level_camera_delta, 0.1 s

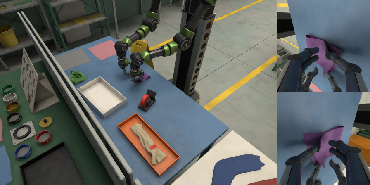R -80 899 1102, 53 84 10, 69 -50 52, 26, tips 0 -22 145, 12 21 146, -12 21 147. L -27 900 1033, 25 84 48, -69 50 -52, 25, tips 0 22 146, 12 -20 147, -12 -20 147. Base. Camera 944, -2 72 69, 100 3 0

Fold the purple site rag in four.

R486492494500500500510t500495500i500505500m500505500 L489492490500500500511t500505500i500495500m500495500 B500500500
